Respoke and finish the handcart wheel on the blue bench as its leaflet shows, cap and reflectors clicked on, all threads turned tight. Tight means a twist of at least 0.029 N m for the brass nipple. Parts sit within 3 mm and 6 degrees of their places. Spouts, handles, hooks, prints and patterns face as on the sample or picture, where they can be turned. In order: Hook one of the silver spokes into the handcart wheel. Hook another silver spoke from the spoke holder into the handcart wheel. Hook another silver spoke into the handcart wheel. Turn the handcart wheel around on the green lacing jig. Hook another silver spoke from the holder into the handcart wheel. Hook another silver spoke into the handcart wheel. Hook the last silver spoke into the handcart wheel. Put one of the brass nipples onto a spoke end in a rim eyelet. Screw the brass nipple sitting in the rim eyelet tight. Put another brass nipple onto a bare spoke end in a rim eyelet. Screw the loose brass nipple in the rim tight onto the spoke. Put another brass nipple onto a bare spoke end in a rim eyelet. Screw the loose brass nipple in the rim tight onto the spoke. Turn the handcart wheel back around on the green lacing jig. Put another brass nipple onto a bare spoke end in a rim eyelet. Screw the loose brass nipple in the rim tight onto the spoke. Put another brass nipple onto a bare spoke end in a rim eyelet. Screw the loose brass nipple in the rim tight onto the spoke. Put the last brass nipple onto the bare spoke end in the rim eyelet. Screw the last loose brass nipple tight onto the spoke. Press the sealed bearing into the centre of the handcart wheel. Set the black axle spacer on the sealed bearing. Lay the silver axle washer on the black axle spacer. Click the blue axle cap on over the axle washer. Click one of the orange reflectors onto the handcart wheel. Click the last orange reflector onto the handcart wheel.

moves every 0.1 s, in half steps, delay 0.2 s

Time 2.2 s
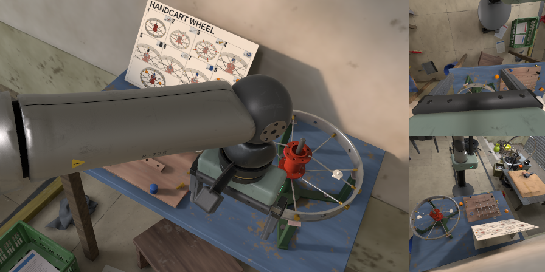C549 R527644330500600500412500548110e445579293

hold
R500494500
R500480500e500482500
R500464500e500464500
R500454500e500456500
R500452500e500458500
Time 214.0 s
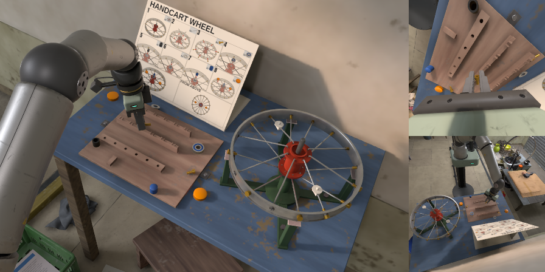C549 R482719442520598490487512598011e457615372

R616482479505540478500e524514499
R614482477506538479500
R610478476507534482500
R601474477505528484500
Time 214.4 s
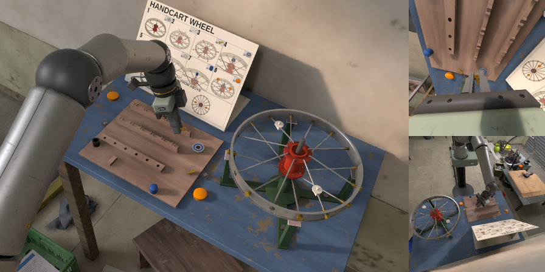C549 R508715437530594485521509597011e462617371

R585476479505520488500
R564480482502512494500
R540484486501506496500
R520490491
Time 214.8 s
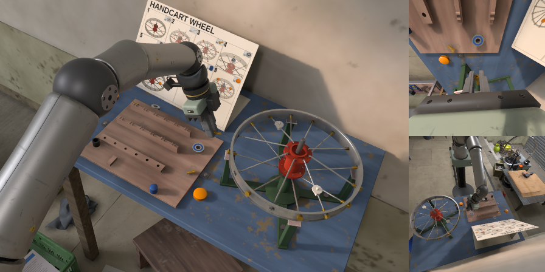C549 R530710431537591481543501590011e468620370

R508494496
hold
hold
hold
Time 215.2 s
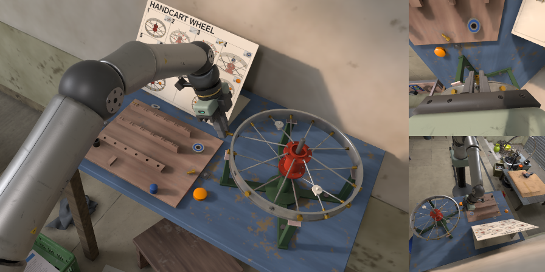C549 R536707429538590481545500589011e470619369

hold
R501498498
R503496497500498503500
R505496497
R505498497
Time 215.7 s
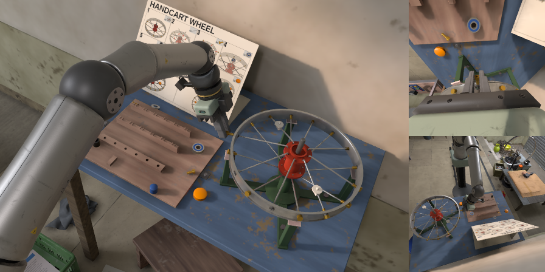C549 R536707429538591481545500589011e470619369

R501498498
R501496498
R503496497
hold
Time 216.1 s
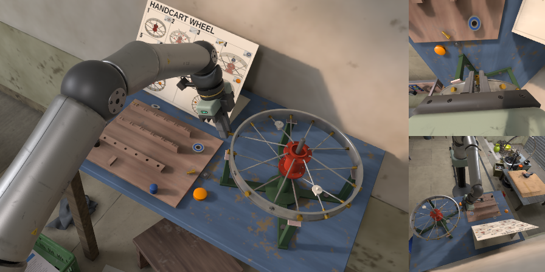C549 R537706428537591481544501590011e471619368

R501498498
R503498500
R504498498
R505500497
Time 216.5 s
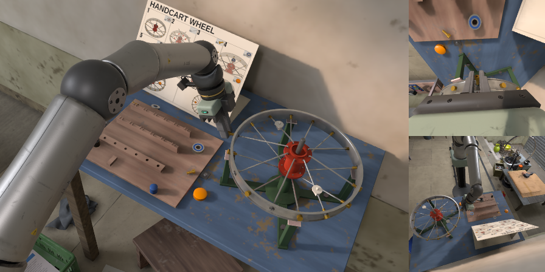C549 R537706428537591481544501590011e471618368

R505498497
R507498498
R508498496
R509498495
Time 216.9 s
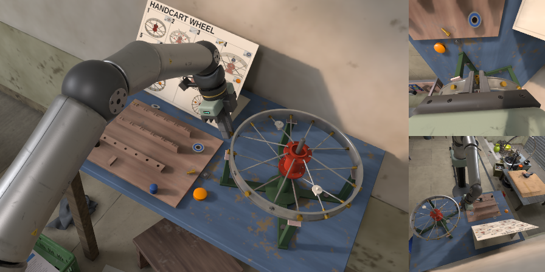C549 R538705427537591481544501590011e472618368

R509496495
R508496496
hold
R503500500
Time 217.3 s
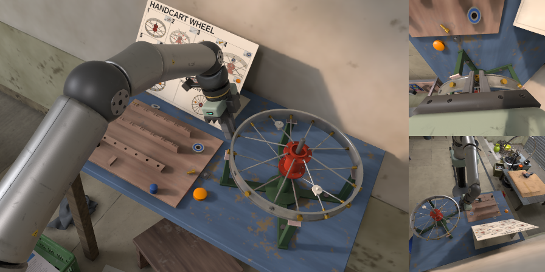C549 R540705426537591481544501590011e473618367

hold
hold
R501500498500500497510
R501500498500500497509
R500500500500500500500
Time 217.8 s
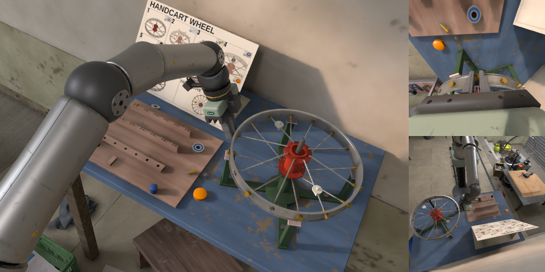C549 R541705426537591481545501590011e473618367

hold
R500500500
hold
hold
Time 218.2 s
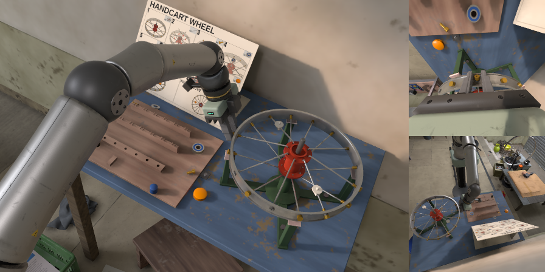C549 R541705426537591481545500589020e473618367

hold
R495498503500498500500
R486496507497494500500
R478492511490484500500
R474490513482470500500
R471490513469450500500
